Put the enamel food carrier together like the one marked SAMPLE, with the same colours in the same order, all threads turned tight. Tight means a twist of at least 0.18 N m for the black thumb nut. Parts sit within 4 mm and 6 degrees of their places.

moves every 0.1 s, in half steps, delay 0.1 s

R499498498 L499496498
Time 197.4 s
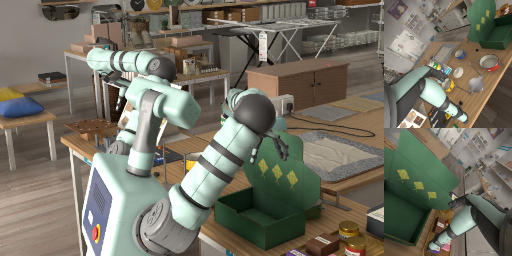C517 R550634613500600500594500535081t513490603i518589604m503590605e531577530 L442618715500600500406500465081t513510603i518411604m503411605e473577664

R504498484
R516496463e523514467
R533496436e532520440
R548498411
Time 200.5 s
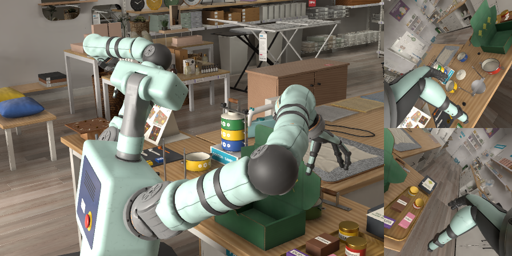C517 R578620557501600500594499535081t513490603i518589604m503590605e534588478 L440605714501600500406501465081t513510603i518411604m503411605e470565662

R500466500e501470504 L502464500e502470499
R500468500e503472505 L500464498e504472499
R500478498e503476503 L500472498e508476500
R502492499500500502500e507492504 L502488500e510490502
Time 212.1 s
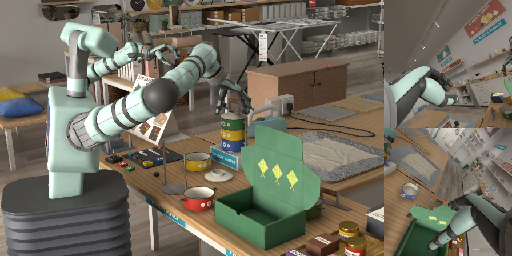C517 R528611666500600500596500527081t513490603i518589604m503590605e477579591 L479589776559557443431572500019t513476605i518445606m504445605e374614819

Re502504500 L525530515496498509500e528528505
L536542513497498514500e538532506
L548552506498498516500e555532504
L558562490499500520500e572536502
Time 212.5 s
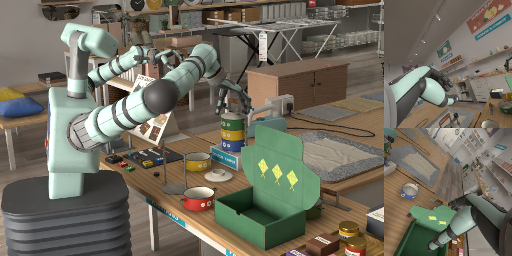C517 R529611666500600500596500527081t513490603i518589604m503590605e477580591 L485596780556560442426567497019t513476605i518445606m504445605e380620820

L569570474502502525500e587532498
L577572456508504527500e597520492
L580572436516506527500e605506486
L576570420522506526500e611492477
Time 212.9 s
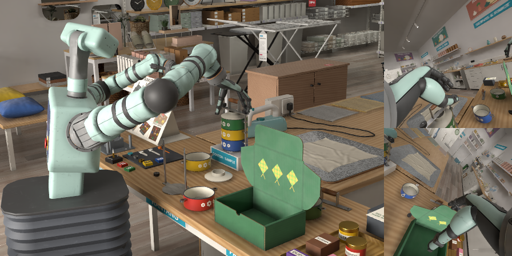C517 R529611666500600500596500527081t513490603i518589604m503590605e477580591 L500612775543569442415552500019t513476605i518445606m504445605e398626820

L570562413529506524500e613478469
L561552414536504522500e606464463
L553542423541502517500e598456457
L544530435543500511500e584450455
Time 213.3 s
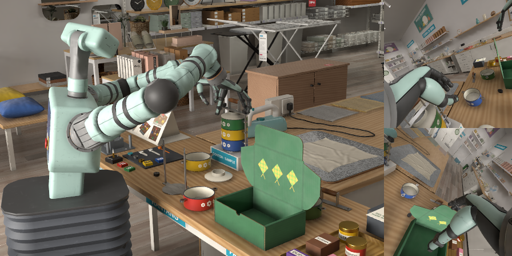C517 R529612666500600500596500527081t513490603i518589604m503590605e477580591 L516628757525587457407533513019t513476605i518445606m504445605e422622814

L536522449542498507500e569450458
L527512466536496503500e553456462
L520504478529496499500e539464467
L512500486519498497500e524474477
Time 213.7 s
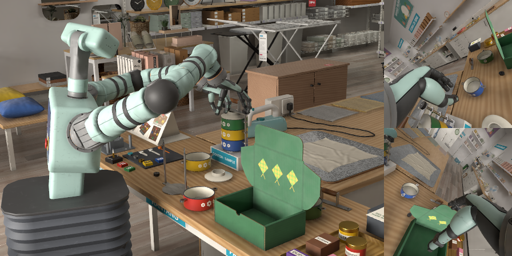C517 R529612665500600500596500527081t513490603i518589604m503590605e477580591 L524634746519597486405522521019t513476605i518445606m504445605e437611805

L503498495511500499500
hold
hold
hold
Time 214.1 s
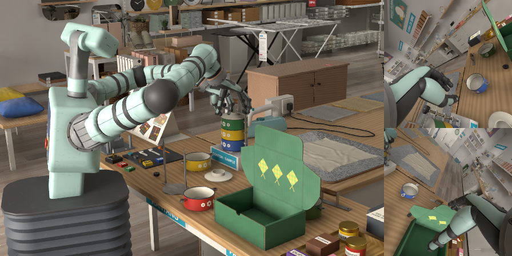C517 R529612666500600500596500527081t513490603i518589604m503590605e477580591 L526634745520598495405520522019t513476605i518445606m504445605e440607802

hold
L498496500
L499496498
L499496498
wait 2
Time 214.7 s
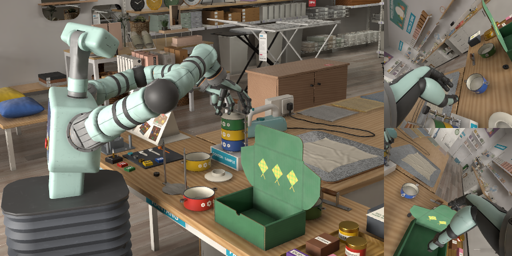C517 R529612666500600500596500527081t513490603i518589604m503590605e477580591 L527634745520598495405520522019t513476605i518445606m504445605e441608801

L510514492
L524536486
L540558479
L553574472500498498500
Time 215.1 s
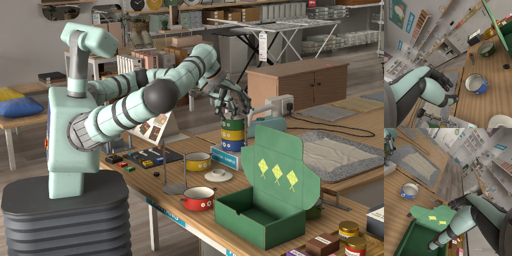C517 R528611666500600500596500527081t513490603i518589604m503590605e477580591 L531640743520598495405520522019t513476605i518445606m504445605e443610800

L559586470
L560588468
L560590468
L557592469
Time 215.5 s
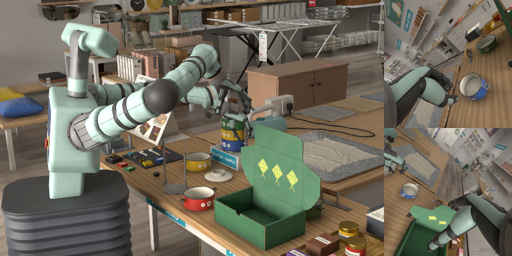C517 R529612666500600500596500527081t513490603i518589604m503590605e477580591 L544660736520598495404520522019t513476605i518445606m504445605e452621789

L543592476
L526588486
L512568493
L502544499
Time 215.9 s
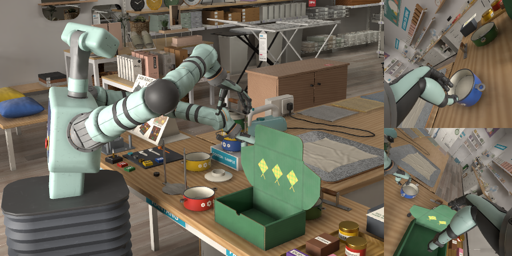C517 R529612665500600500596500527081t513490603i518589604m503590605e477580591 L553680731520598495404520521019t513476605i518445606m504445605e458633776

L500520502
hold
L496498501
hold
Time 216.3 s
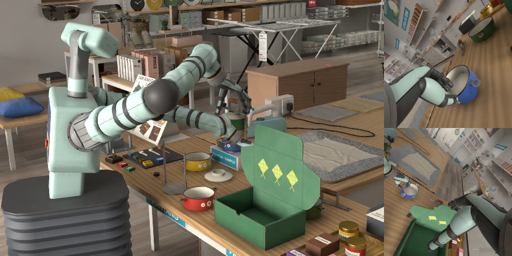C517 R529612665500600500596500527081t513490603i518589604m503590605e477580591 L554684731520598495405521521019t513476605i518445606m504445605e458636773

L498498501
L496512501
L494528500500502500500
L494538500e501514488
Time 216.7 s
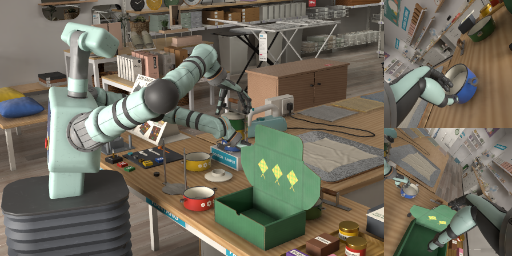C517 R529612665500600500596500527081t513490603i518589604m503590605e477580591 L554687731520598495405521522019t513476605i518445606m504445605e458637773

L496542501
L498538501
L496528501
L496514501
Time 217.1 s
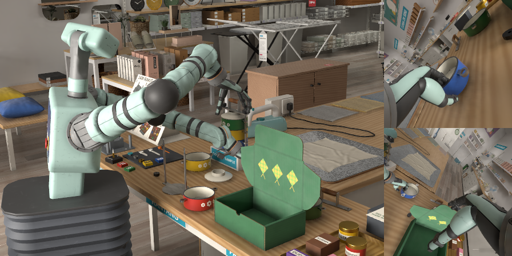C517 R529612665500600500596500527081t513490603i518589604m503590605e477580591 L554696731520598495405521522019t513476605i518445606m504445605e458641771

hold
hold
Lt500497500i500504500m500503500
Lt500495500i500506500m500505500
Lt500495500i500507500m500505500
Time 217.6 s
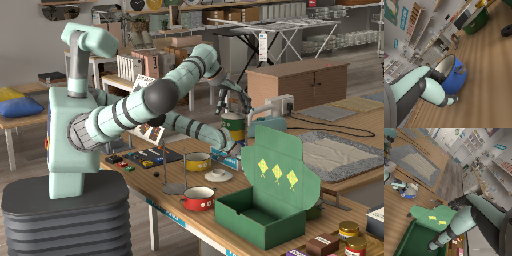C517 R529612665500600500596500527081t513490603i518589604m503590605e477580591 L554698731520598495405521522017t513475605i518446606m504446605e457642770

Lt500495500i500507500m500506500
Lt500495500i500507500m500506500
Lt500495500i500507500m500506500
Lt500495499m500501499
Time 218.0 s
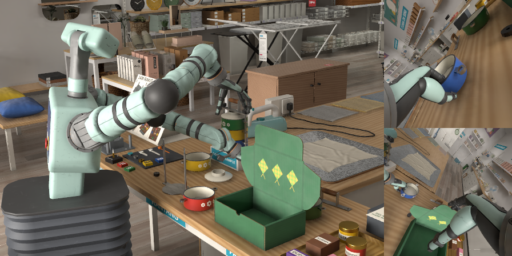C517 R529612665500600500596500527081t513490603i518589604m503590605e477580591 L554698731520598495405521522004t513469605i518454606m504452606e457642770

Lt500497499m500502499
Lt500493497i500504498m500503498
hold
Lm500502499
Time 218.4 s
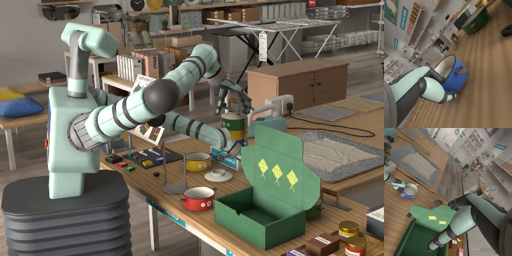C517 R529612665500600500596500527081t513490603i518589604m503590605e477580591 L554698731520598495405521522001t513469605i518458605m503454605e457642770

Li500502499
hold
hold
L496476499
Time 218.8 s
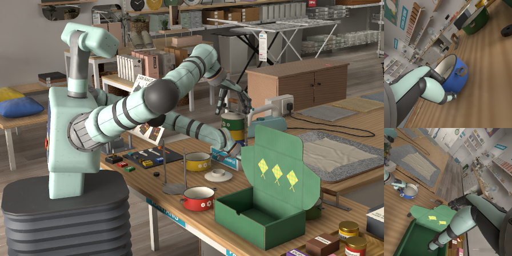C517 R529612665500600500596500527081t513490603i518589604m503590605e477580591 L553698731520598495405521522001t513470605i518459605m503454605e457642770

L496454501
L496436501
L496424501
L496436501t503492498i499500500
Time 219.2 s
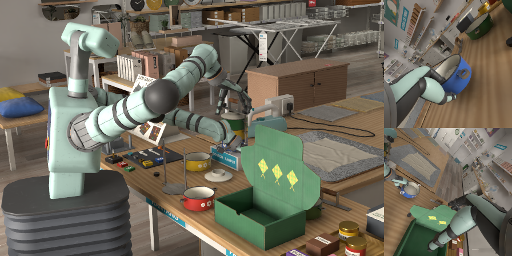C517 R529612665500600500596500527081t513490603i518589604m503590605e477580591 L553688731520598495405521522001t511470605i518459605m503453605e458638773

L498454500
L498476501
L498490501
hold
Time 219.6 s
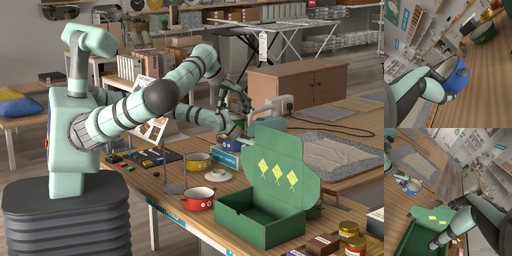C517 R529612665500600500596500527081t513490603i518589604m503590605e477580591 L553680731520598496405520522002t512470605i517458606m503453605e458634775

hold
L477484500499508498500
L454472503499518498500
L431460505499528498500e467478566
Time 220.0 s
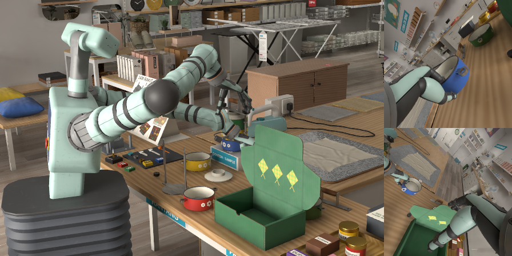C517 R529612665500600500596500527081t513490603i518589604m503590605e477580591 L551678731521598494406521526002t512469605i517458606m503453605e457634777

L412450506496536499500
L401442508496542499500
L395440506496544499500
L393438506496546501500
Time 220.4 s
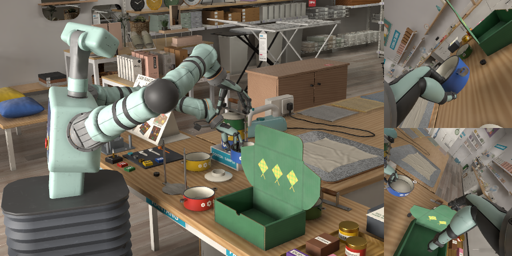C517 R529612666500600500596500527081t513490603i518589604m503590605e476579591 L532668732520597487417524551002t512470605i517458606m503453605e447628794

L396438504496546501500
L396440504498546501500
L396440504498546501500
L396438504495546503500
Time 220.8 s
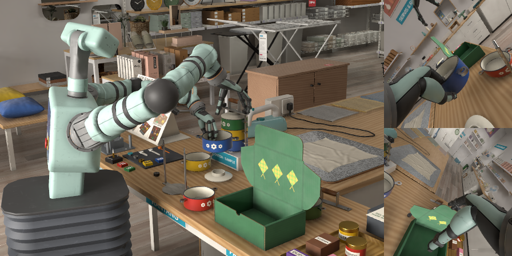C517 R529612666500600500596500527081t513490603i518589604m503590605e477579591 L509655733514597480439524575002t512470605i517458606m503454605e435621806

L396438504495548503500
L400448505495548503500
L408464503497548503500
L434500502497546503500
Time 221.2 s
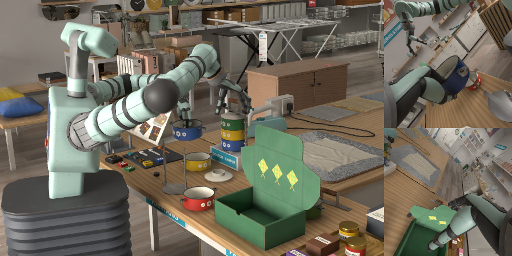C517 R528612666500600500596500527081t513490603i518589604m503590605e477579591 L486644734505597474468526591002t513470605i517458606m503454605e424618813

L463536501497540503500
L484554500497526503500
L494558499498512501500
L496550499
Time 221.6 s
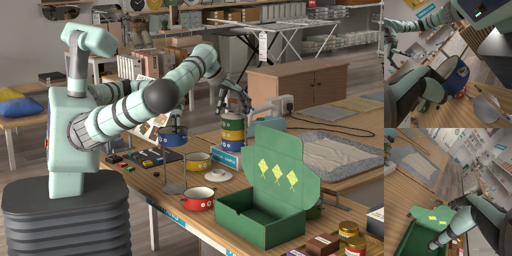C517 R529612666500600500596500527081t513490603i518589604m503590605e477580591 L479652734498596472490527596002t513470605i517458606m503453605e423624813

L496536499
L498518500
L498504500
hold
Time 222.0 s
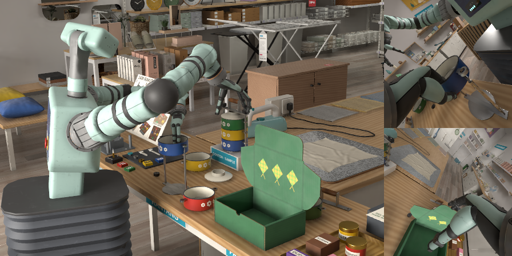C517 R528611666500600500596500527081t513490603i518589604m503590605e477579591 L479660735497596472491527596002t513470605i517458606m503454605e423629812

hold
L502498499502504500500
L504502499501510502500
L502512499
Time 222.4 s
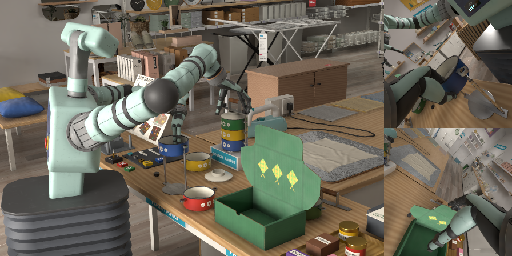C517 R528612666500600500596500527081t513490603i518589604m503590605e477579591 L480660734496596473493527596002t513470605i517458606m503454605e423629812

L500520498t503492498i500502499
L498522500
L496522501
L496522499
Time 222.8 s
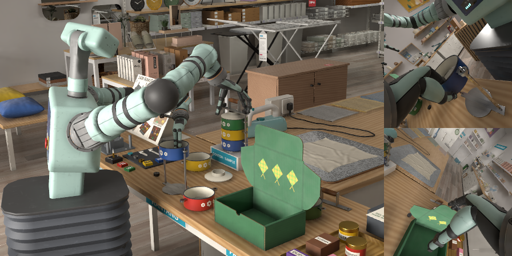C517 R529612666500600500596500527081t513490603i518589604m503590605e477579591 L480665734495596473495527596001t513470605i517458605m503454605e425632811

L498520500
L498510500
hold
hold
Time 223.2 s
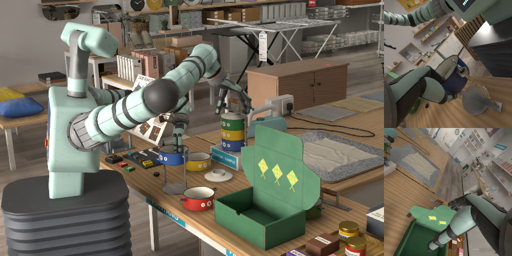C517 R529612666500600500596500527081t513490603i518589604m503590605e477579591 L480669734495596473495527596001t513470605i517458605m503454605e424635810

L498518500
L498542500502500499500
L498554500e500524494
L498560500
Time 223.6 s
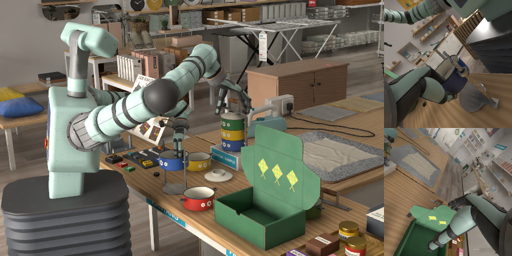C517 R529612666500600500596500527081t513490603i518589604m503590605e477579591 L480676734495597474495526597001t513470605i517458605m503454605e424637810

L498562500502500499500
L498560500
L498550500
L498538500500500498500
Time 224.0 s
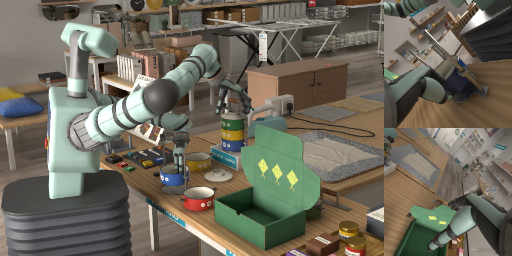C517 R529612666500600500596500527081t513490603i518589604m503590605e477580591 L480690734496597475495524597001t513470605i517458605m503454605e423644808

L498526500
L498520500t501493498i500501500m500501500
Lt500498499i501500500
L498500500t500501500i500499500m500499500
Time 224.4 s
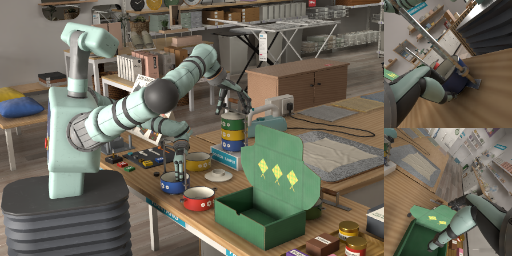C517 R529612666500600500596500527081t513490603i518589604m503590605e477580591 L480696734496597476496524597001t513470605i517458605m503454605e423649806

Lt500502500i500499500
Lt500502500i500498501m500498500
Lt501502500i500496501m500497500
Lt501505500i500490501m500494500
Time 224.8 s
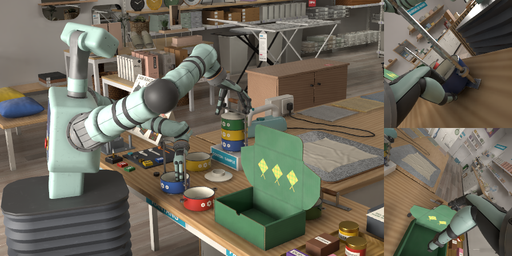C517 R529612666500600500596500527081t513490603i518589604m503590605e477580591 L480697734497597476496524597005t513472605i518458605m503452605e423649806

Lt500506500i500485501m500493500
Lt500503500i500489500m500495500
Li500495499
hold
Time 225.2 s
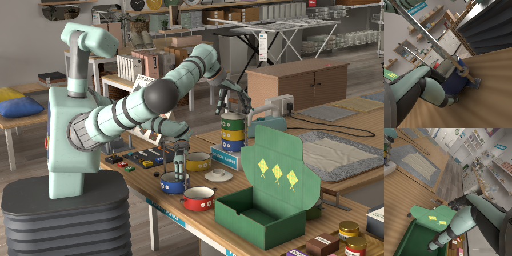C517 R529612666500600500596500527081t513490603i518589604m503590605e477580591 L480697734497597476496524597019t513477605i518445606m503446605e423649806

hold
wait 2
L498472500
L498446500502498500500
L498434500502492500500
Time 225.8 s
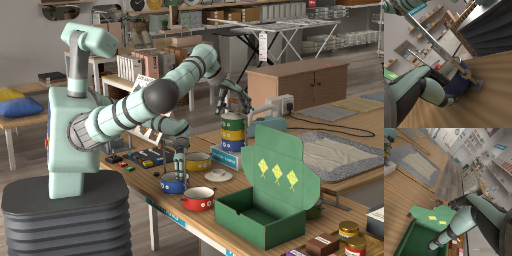C517 R529612666500600500596500527081t513490603i518589604m503590605e477580591 L480693734497597476496524597019t513477605i517446605m503445605e423648806

L499434506500482498500i500499500
L500446525500468498500
L501462546500456500500
L501476560500448498500e440458534
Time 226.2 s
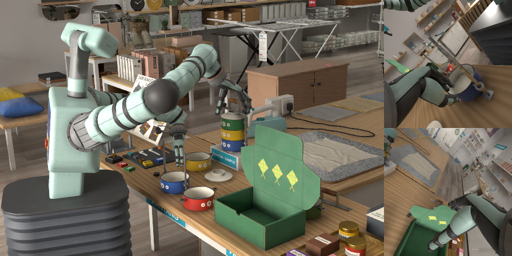C517 R529612665500600500596500527081t513490603i518589604m503590605e477580591 L481680738502597477477523595019t513477605i518445605m503445605e419639812

L503484569500446498500
L506486574500448498500
L506486574502448499500
L506486574502448500500
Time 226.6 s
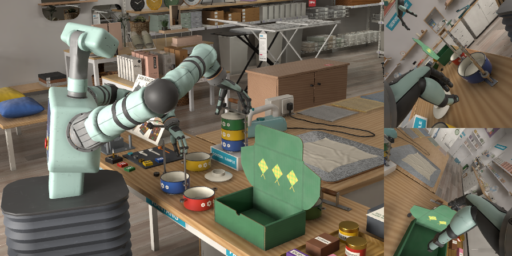C517 R528611666500600500596500527081t513490603i518589604m503590605e477580591 L482677754512597480442523578019t513477605i518445605m503445605e405629818

L506486574502448500500
L506488572504446499500
L505490567502446499500
L504502557502448500500
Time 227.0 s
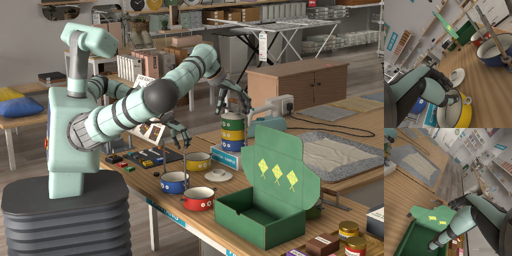C517 R528612666500600500596500527081t513490603i518589604m503590605e477580591 L484675771518598488415521548019t513477605i518445605m503445605e395619821

L503518544502450500500
L503528530504452499500
L502534517502458499500
L500530506502468500500
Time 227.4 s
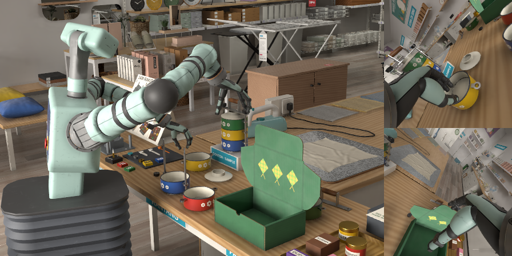C517 R528612666500600500596500527081t513490603i518589604m503590605e477580591 L485680780521598497403521515019t513477605i518445605m503445605e391622821

L500522502502478500500
hold
L499500498
hold
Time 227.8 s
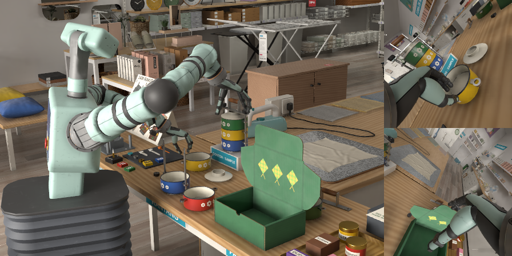C517 R529612666500600500596500527081t513490603i518589604m503590605e477580591 L485684781521598500402521502019t513477605i518445605m503445605e391630820

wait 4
L499496498
hold
hold
L499514498
L499532498
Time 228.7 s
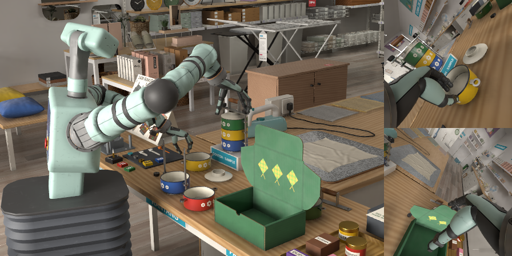C517 R528612666500600500596500527081t513490603i518589604m503590605e477580591 L486685781521598500402521502019t513477605i518445605m503445605e392630820

L498540500
L498542500
L498538500
L499530498
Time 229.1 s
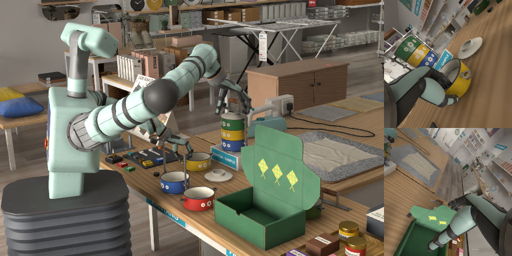C517 R529612666500600500596500527081t513490603i518589604m503590605e477580591 L486694781521598500402521502019t513477605i518445605m503445605e392637818

L498516500
hold
hold
L499496498t500495500i500503500m500503500
Lt500493500i500505500m500505500
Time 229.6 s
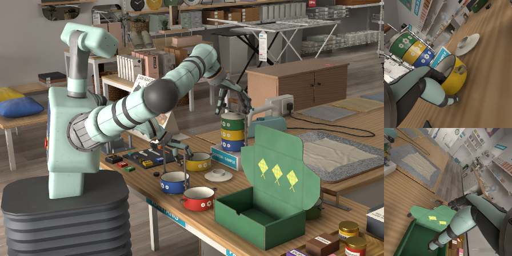C517 R528612666500600500596500527081t513490603i518589604m503590605e477580591 L486698781521598500402521502019t513477605i518445605m503445605e391640818

Lm500505500
Lt499493500i500505500m500506500
Lt499494500i500505500m500506500
Lt500494500i500505500m500506500
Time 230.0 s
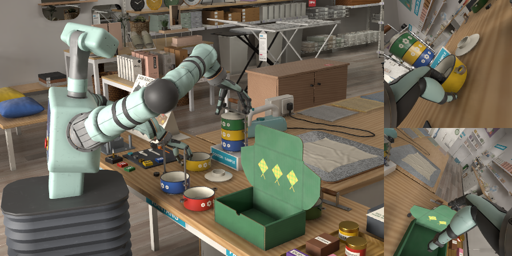C517 R529612666500600500596500527081t513490603i518589604m503590605e477580591 L486698781521598500402521502007t513470605i518450605m503451606e391640818

Lt500498499i500506500m500501499
Li500506500
Lt500492498i500502499m500504498
Lt501489497i500502498m500505498
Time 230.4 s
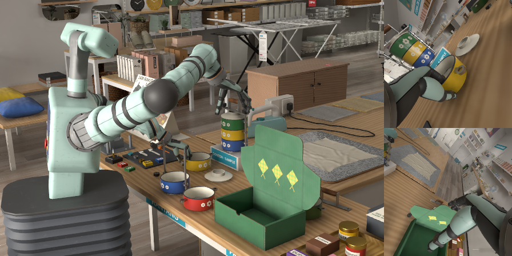C517 R528612666500600500596500527081t513490603i518589604m503590605e477580591 L486697780521598500402521502002t512468605i518455606m503452606e392640818

hold
L498492500t501491497
L498476500m501505498
L498456500i500504498
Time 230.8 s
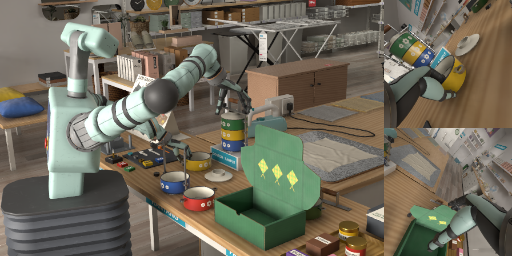C517 R529612666500600500596500527081t513490603i518589604m503590605e477580591 L486697781521598500402521502000t513466605i518455605m503452606e391640818

L498438500498500500500
L499428498
L498436500
L498454500
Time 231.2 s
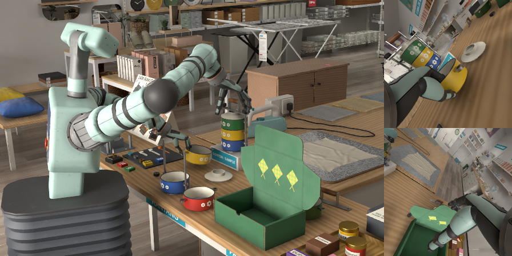C517 R529612666500600500596500527081t513490603i518589604m503590605e477580591 L485685781521598499402521502000t513466605i518454605m504453606e391632820

L499476498i499504499
hold
hold
hold
